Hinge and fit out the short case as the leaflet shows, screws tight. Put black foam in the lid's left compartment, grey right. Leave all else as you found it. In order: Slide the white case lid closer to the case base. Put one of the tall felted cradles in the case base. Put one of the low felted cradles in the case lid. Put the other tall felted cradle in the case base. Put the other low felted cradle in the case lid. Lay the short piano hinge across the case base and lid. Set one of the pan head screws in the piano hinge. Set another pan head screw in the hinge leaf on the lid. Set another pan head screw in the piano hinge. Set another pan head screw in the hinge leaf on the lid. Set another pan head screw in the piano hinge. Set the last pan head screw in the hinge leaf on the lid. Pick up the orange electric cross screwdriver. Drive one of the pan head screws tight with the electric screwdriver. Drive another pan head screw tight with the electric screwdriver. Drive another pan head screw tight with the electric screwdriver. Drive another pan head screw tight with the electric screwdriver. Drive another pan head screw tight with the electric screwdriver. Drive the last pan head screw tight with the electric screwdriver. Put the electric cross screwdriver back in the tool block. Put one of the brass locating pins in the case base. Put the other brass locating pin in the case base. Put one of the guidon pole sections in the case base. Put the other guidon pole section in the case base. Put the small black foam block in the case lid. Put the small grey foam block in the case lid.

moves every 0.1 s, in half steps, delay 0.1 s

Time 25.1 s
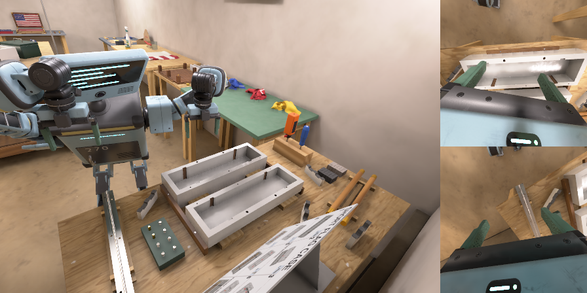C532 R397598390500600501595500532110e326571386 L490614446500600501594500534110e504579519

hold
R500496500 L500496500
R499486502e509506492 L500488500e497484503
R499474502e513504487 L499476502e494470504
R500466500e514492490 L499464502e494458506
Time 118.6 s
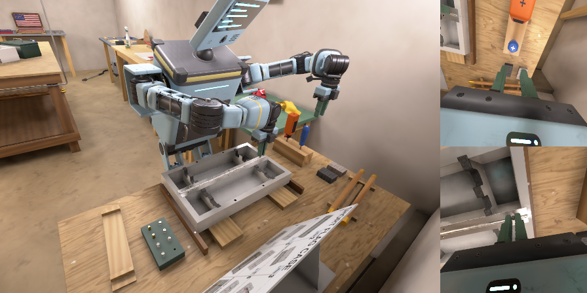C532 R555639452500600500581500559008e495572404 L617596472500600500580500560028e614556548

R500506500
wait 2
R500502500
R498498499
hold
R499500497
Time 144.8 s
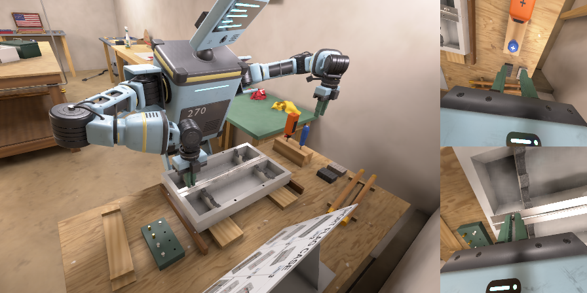C532 R482640399500600500580500559008e409572378 L617596472500600500580500560028e614556548

hold
hold
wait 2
R497480497
R493460489500500500504
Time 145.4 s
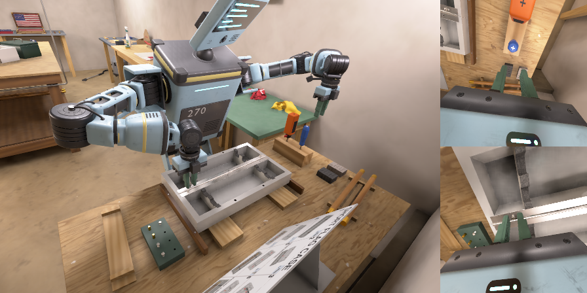C532 R482639399500600500580500559017e408571378 L617596472500600500580500560028e614556548

R481466469
R466484447500500500504
R454500428e445498522
R447510416499500502504
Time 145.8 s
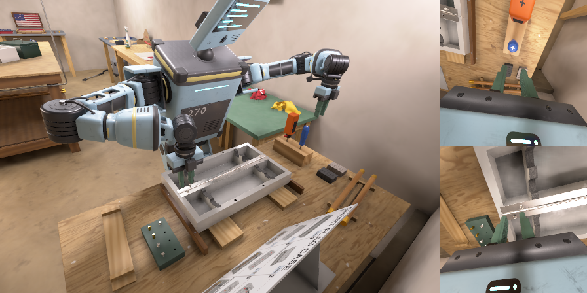C532 R477633390500600500580500559025e399570382 L617596472500600500580500560028e614556548

R446516413
R447522416
R456532429
R465540445
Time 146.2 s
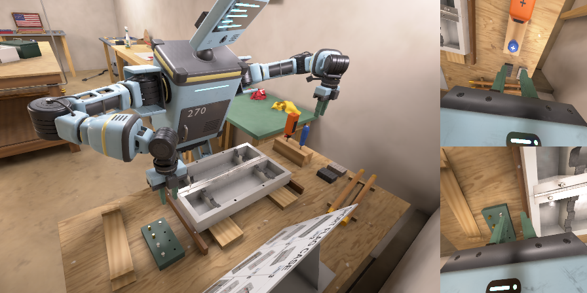C532 R465638372500600500581500559029e390572386 L617596472500600500580500560028e614556548

R481542469
R495538490
R501524498
hold
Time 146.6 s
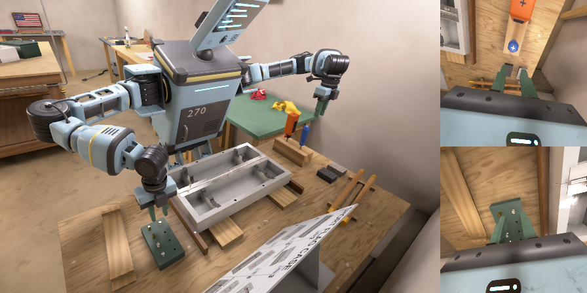C532 R461646366499600500580500559029e389575387 L617596472500600500580500560028e614556548

R500502500
hold
hold
hold
R499510502501500498491
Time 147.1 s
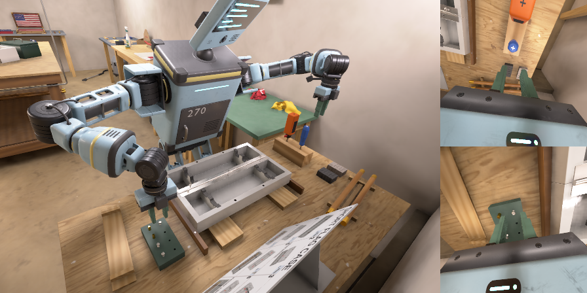C532 R461647366499600500580501559029e389575387 L617596472500600500580500560028e614556548

R499520502501500498488
R497522501
R500520500
R500516500
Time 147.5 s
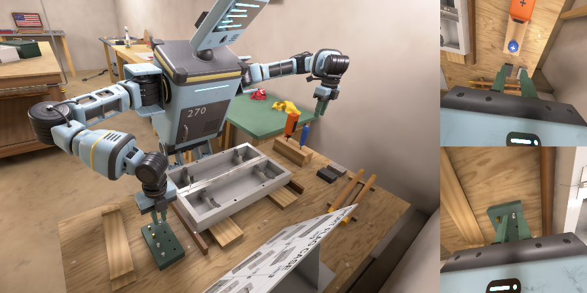C532 R461651367500600500580500559017e389576387 L617596472500600500580500560028e614556548

R500512500
hold
hold
R500500500500500500483
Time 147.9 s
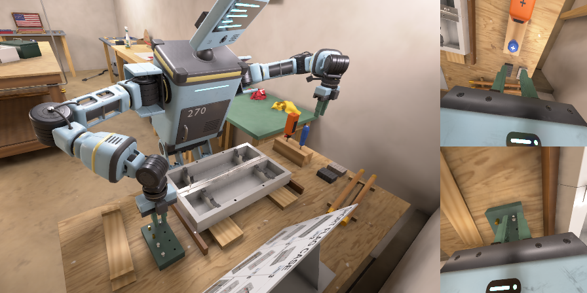C532 R461653367500600500580500559017e390577387 L617596472500600500580500560028e614556548

hold
hold
hold
R500498500
R500486500
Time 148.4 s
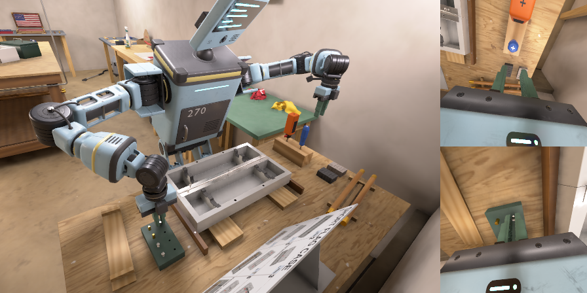C532 R461653367500600500580500559008e390577387 L617596472500600500580500560028e614556548

R500476500
R500474500e497486501
R500478500
R500484500
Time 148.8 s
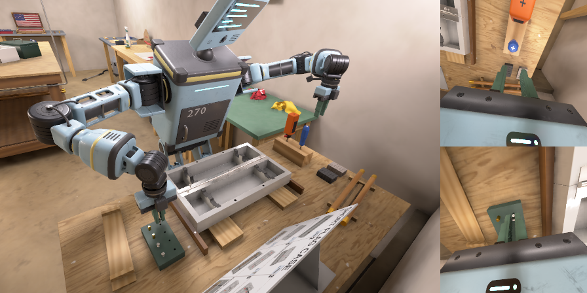C532 R461648366500600500581500559008e389574387 L617596472500600500580500560028e614556548

R500494500
hold
hold
hold
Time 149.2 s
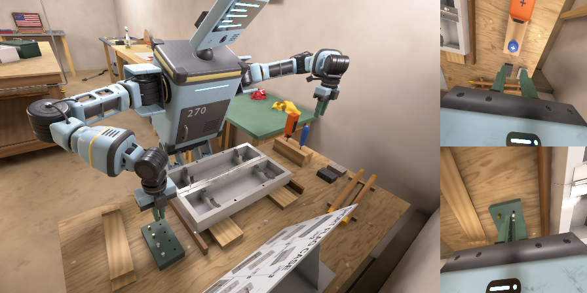C532 R461647366500600500580500559008e389574387 L617596472500600500580500560028e614556548

R506474506
R517448514
R535442530
R554450549
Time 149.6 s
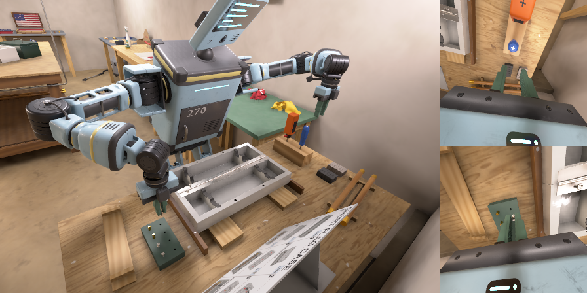C532 R465638370500600500580500559008e390572386 L617596472500600500580500560028e614556548

R569462560e555480473
R576472564e570480470
R577482567e574484471
R579488567e582488474
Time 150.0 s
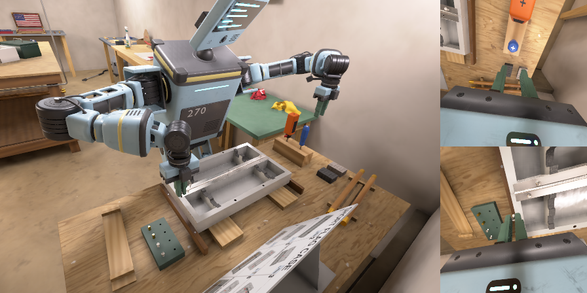C532 R481631383500600500581500559008e405568380 L617596472500600500580500560028e614556548

R579490567e589488478
R579494569e596490482
R579494567e598490489
R579492567e600488496
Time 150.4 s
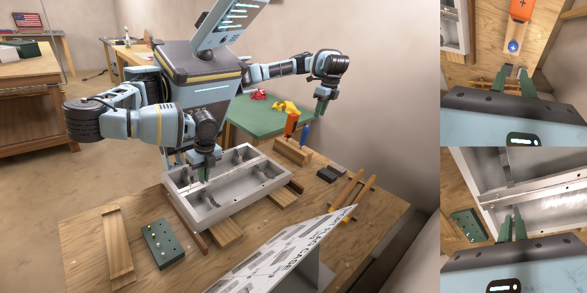C532 R499630398499600500581501559008e426566376 L617596472500600500580500560028e614556548

R579492567
R579496569
R579492567
R579490567
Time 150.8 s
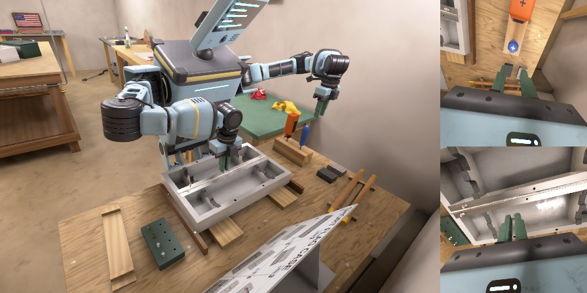C532 R516628413499600500581501559008e449564377 L617596472500600500580500560028e614556548

R577492567e596494529
R577494567e593492536
R579492567e592494542
R579492567e589496550
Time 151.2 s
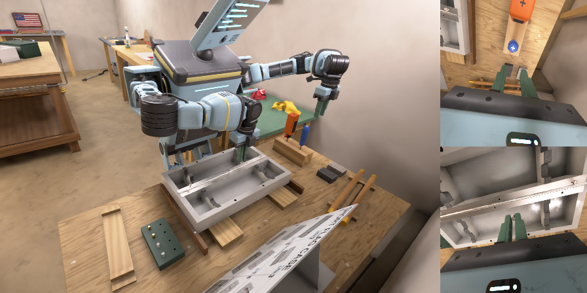C532 R534626428500600500581501559008e470563385 L617596472500600500580500560028e614556548

R577496567e585500555
R577496567
R564510556
R549522543
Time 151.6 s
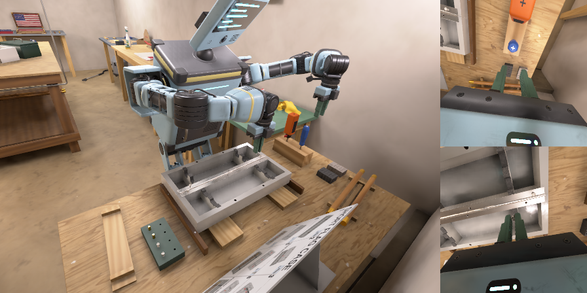C532 R550626442499600499581501559008e488564397 L617596472500600500580500560028e614556548

R526532523
R508536507
R503524499
R501510498
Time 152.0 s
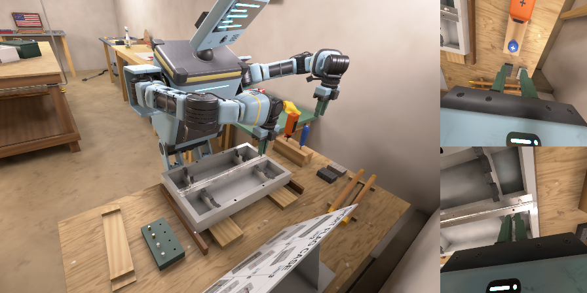C532 R554633445500600500581500559008e491568401 L617596472500600500580500560028e614556548

hold
hold
hold
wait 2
R499506502
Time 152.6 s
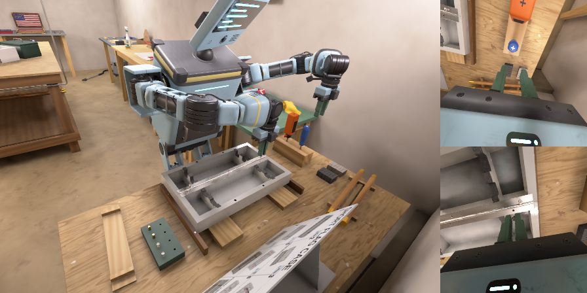C532 R554633444500600499580500559008e491568400 L617596472500600500580500560028e614556548

R497514503
R497520501
R500520500
R500514500
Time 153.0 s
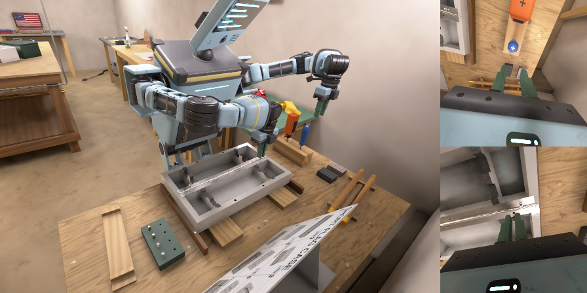C532 R554637445500600499580500559008e492570400 L617596472500600500580500560028e614556548

R500510500
R500508500
R500508500
R500508500
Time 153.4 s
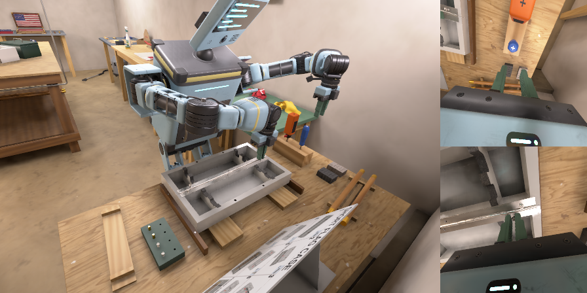C532 R554639445500600500580500559008e492571400 L617596472500600500580500560028e614556548

R500506500
R500504500
hold
hold
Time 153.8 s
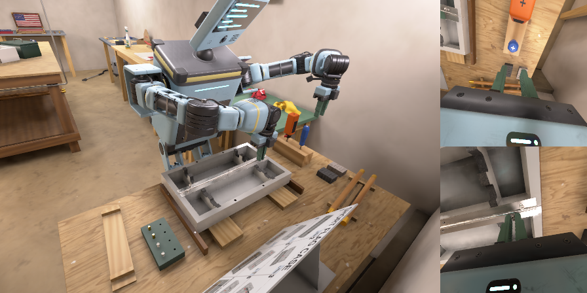C532 R554640445500600499580500559008e492571401 L617596472500600500580500560028e614556548

hold
R500500500
R500502500500500500510
R500502500500500500509
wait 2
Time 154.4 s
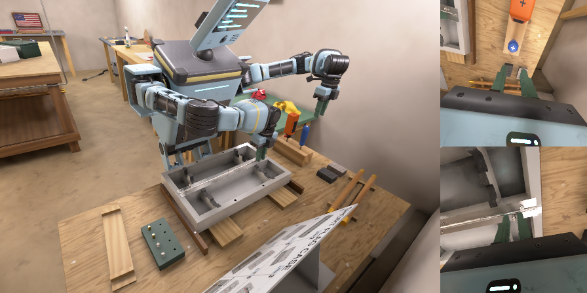C532 R554640445500600499580500559017e492572401 L617596472500600500580500560028e614556548

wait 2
R500480500
R500458500
R500456500
R500466500
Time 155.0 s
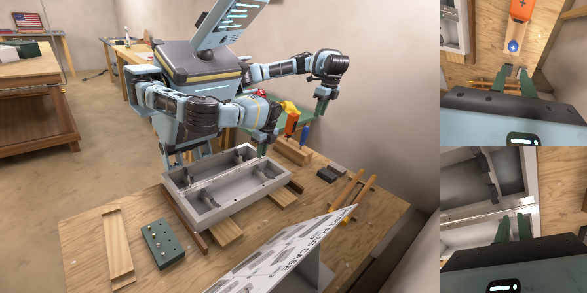C532 R554633445500600499580500559017e491568400 L617596472500600500580500560028e614556548

R500480500
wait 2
R500500500
hold
B499496500
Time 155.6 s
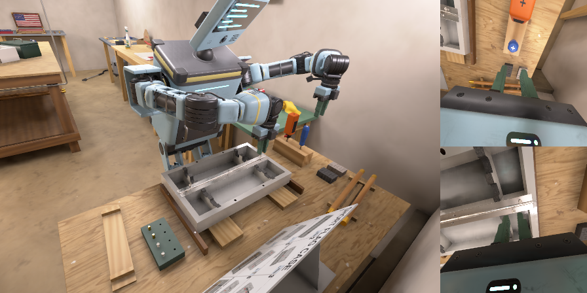C532 R554631445500600499580500559017e491567400 L617596472500600500580500560028e614556548

B497489500
B495482501
B493476501
B491471501
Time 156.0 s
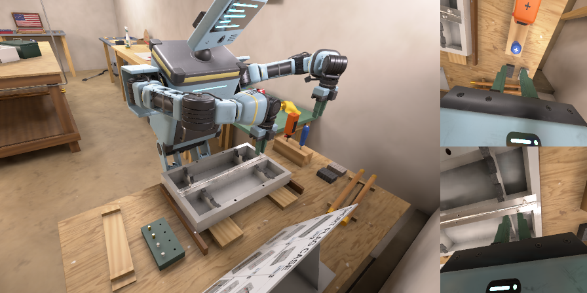C532 R549631443500600499580500559017e484567398 L612596471499600500580500560028e607556546

B491469501
B491468501
B491469501
B491471501
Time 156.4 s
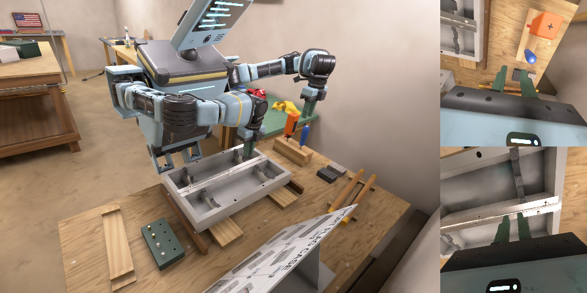C532 R535631438500600499580500560017e471567393 L598596466500600500580500560028e593556541

B493475501
B495481501
B497489501
B498496500
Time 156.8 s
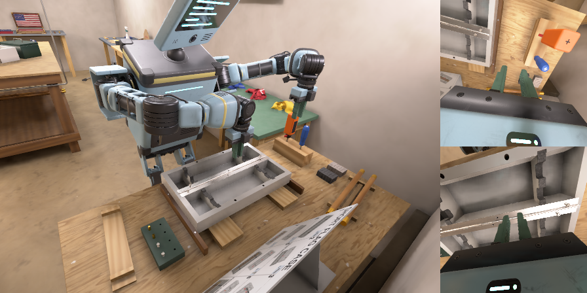C532 R525631435500600500580500560017e463567390 L588596463500600500580500560028e584556539

hold
hold
hold
hold
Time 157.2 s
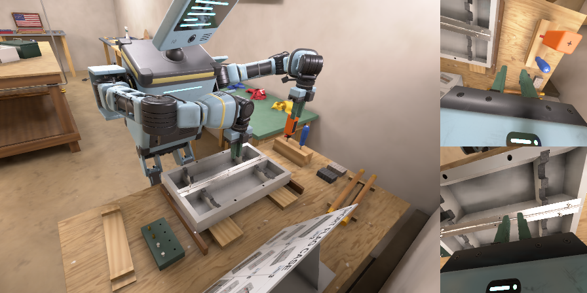C532 R525631435500600499580500560017e463567390 L588596463500600500580500560028e584556539

R485502474500500500503
R469504446500500500505
R457506423
R450506413
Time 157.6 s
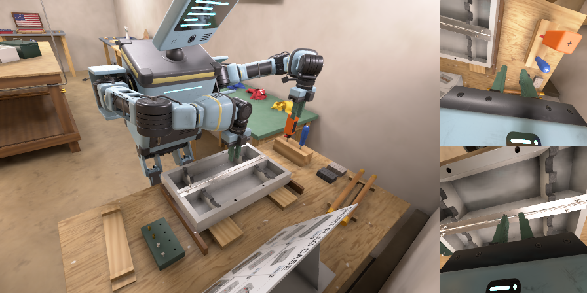C532 R520631427500600500580500560022e455567383 L588596463500600500580500560028e584556539

R446508407
R446508407500500500505
R448508408
R448508406
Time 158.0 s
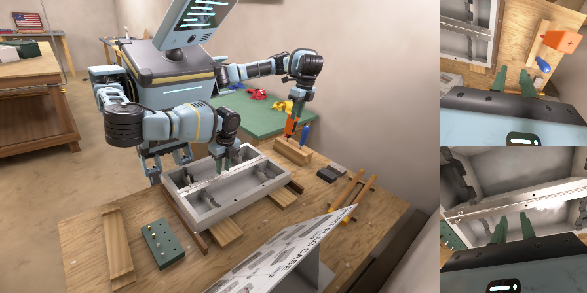C532 R509633407501600500580500560027e437568372 L588596463500600500580500560028e584556539

R446508405e426500470
R446506407e426496476
R448504408
R448506408500500500503
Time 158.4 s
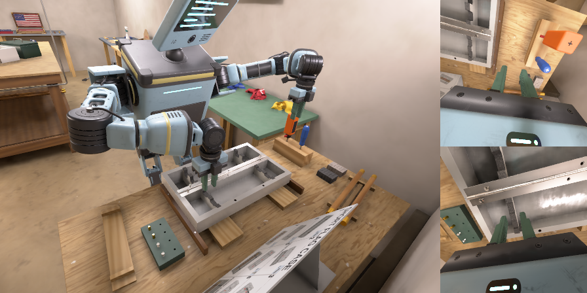C532 R497634387501600500580500560027e420568366 L588596463500600500580500560028e584556539

R448510408
R448506406
R448506408
R448508408
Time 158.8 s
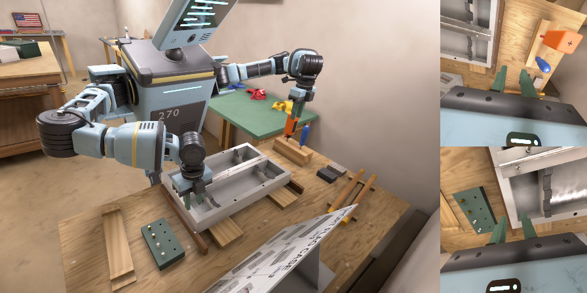C532 R485636366500600500580499560030e406570364 L588596463500600500580500560028e584556539

R448508408e456500499
R449512410
R456520421
R464530436
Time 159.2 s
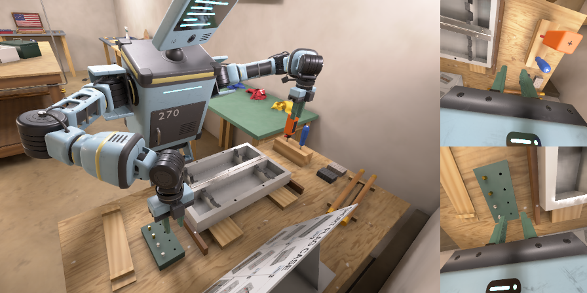C532 R473638346501600501580499560030e398572364 L588596463500600500580500560028e584556539

R478538464
R494538487
R501526498
R502510501
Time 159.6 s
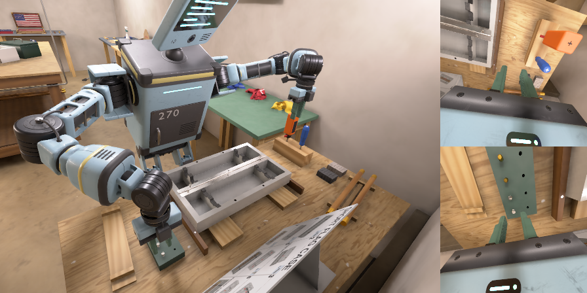C532 R469646340500600501580499560030e398575364 L588596463500600500580500560028e584556539

hold
hold
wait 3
R502500501
hold
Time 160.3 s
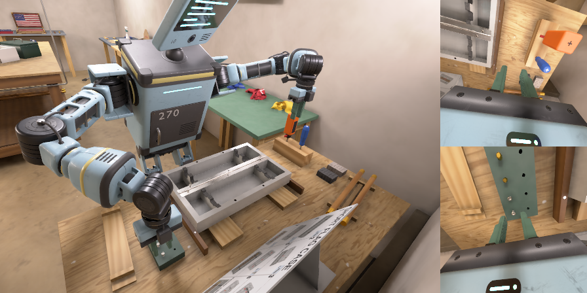C532 R470647340500600500580500560030e398576364 L588596463500600500580500560028e584556539

hold
hold
R500510500499500502491
R500520500499500502487
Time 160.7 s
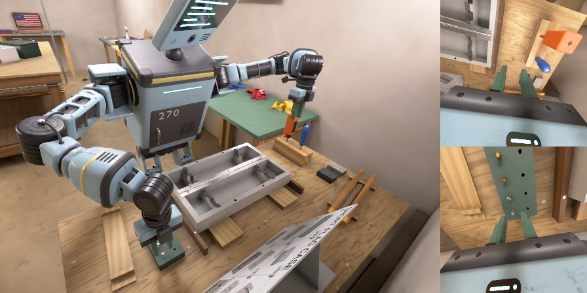C532 R470647340500600500580500560028e398576364 L588596463500600500580500560028e584556539

R500524500
R499522497
R498518499
R500512500
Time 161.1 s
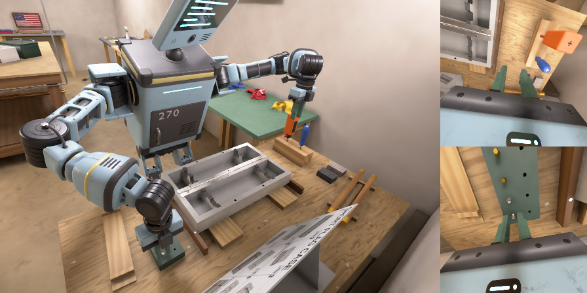C532 R470652340499600500580500560017e399578364 L588596463500600500580500560028e584556539

hold
hold
R500500500500500500483
hold
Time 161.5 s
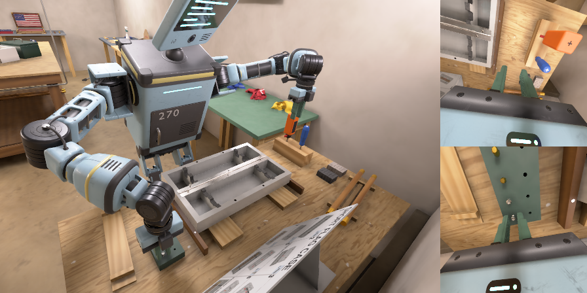C532 R470653340500600500580500560013e399578364 L588596463500600500580500560028e584556539

hold
hold
R500498500
R500488500
R500476500
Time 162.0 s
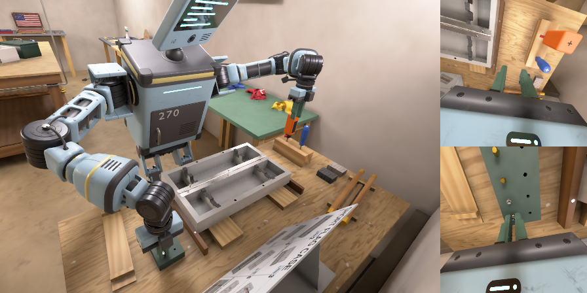C532 R470653340499600500580500560008e399578364 L588596463500600500580500560028e584556539

R500472500
R500476500
R500486500
R500494500
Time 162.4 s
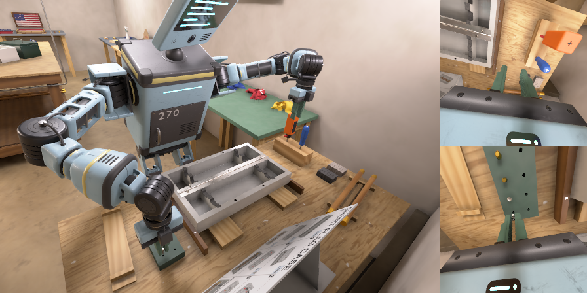C532 R470647340500600500580500560008e398576364 L588596463500600500580500560028e584556539

hold
hold
hold
R505480510
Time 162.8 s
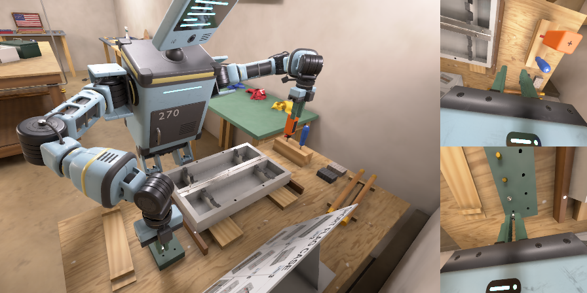C532 R470647340500600500580500560008e398576364 L588596463500600500580500560028e584556539

R513462525e504476499
R528458549
R543468570
R549476583
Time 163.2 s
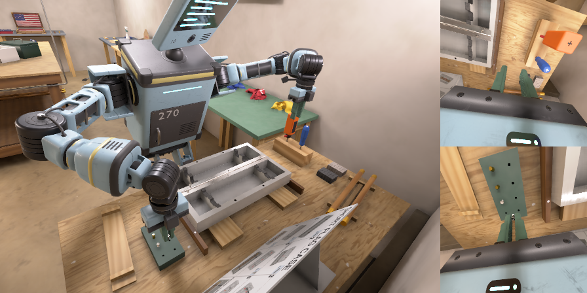C532 R476639350500600500580501560008e401571364 L588596463500600500580500560028e584556539

R550480587
R550482587
R550484587e547486505
R552484588e554484507
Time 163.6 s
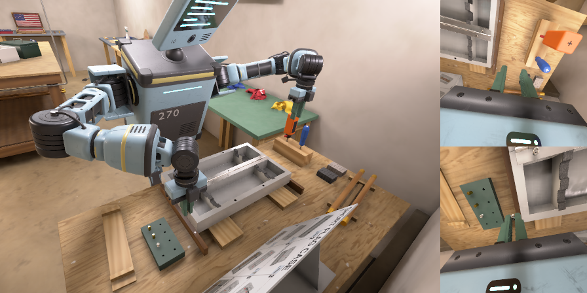C532 R487635369499600500580501560008e411569365 L588596463500600500580500560028e584556539

R552482588e556484509
R550484587
R552482588
R552484588
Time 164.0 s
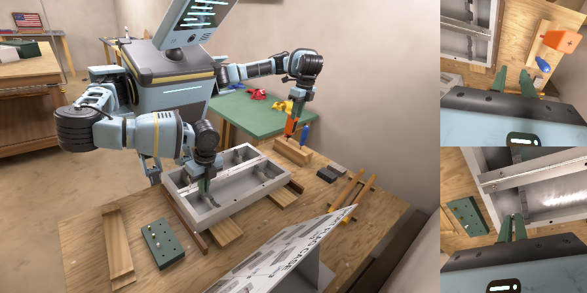C532 R498631388499600500580501560008e425566368 L588596463500600500580500560028e584556539

R550484587501500498500
R550484587
R552484588
R552484588
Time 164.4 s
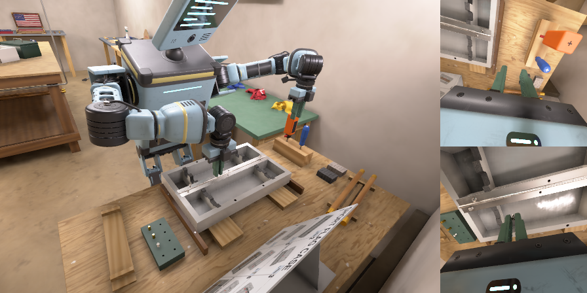C532 R509628407500600500580500560008e440565374 L588596463500600500580500560028e584556539

R548490585e570488543
R540504572
R530518552
R516530528
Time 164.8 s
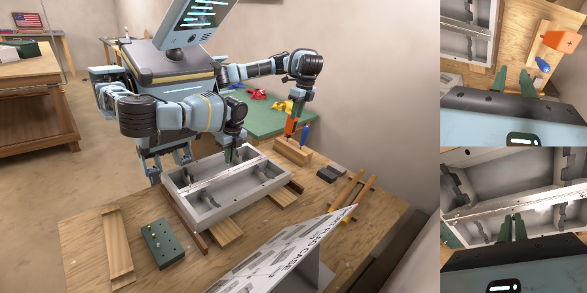C532 R519628423500600499580501560008e453564382 L588596463500600500580500560028e584556539

R506534508
R502524501
R501510498500502500500
hold
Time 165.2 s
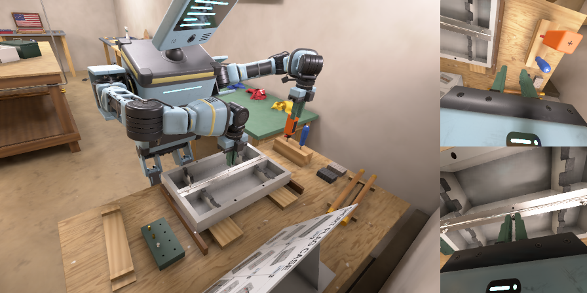C532 R519633424500600500581500559008e455567383 L588596463500600500580500560028e584556539

hold
hold
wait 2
R496506505
R495514509
